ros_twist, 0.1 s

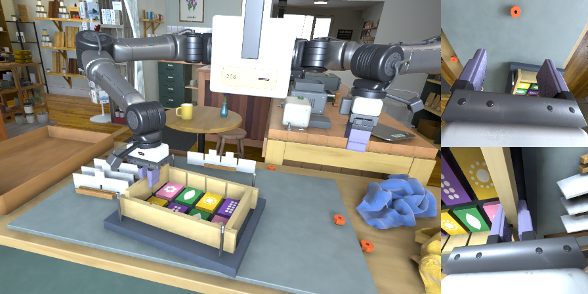R 525 -196 92, 0 0 -100, -18 -98 0, 13. L 460 300 250, 0 0 -100, 98 -17 0, 77. Base. Camera 1085 98 454, -91 -17 -39, -21 98 6

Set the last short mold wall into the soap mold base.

right_twist: {linear: {x: 0.003, y: -0.003, z: -0.023}, angular: {x: 0.00, y: 0.00, z: 0.00}}
right_gripper: {position: 0.007}
left_twist: {linear: {x: 0.000, y: 0.000, z: 0.000}, angular: {x: 0.00, y: 0.00, z: 0.00}}
left_gripper: {position: 0.077}
cmd_vel: {linear: {x: 0.000, y: 0.000}, angular: {z: 0.00}}
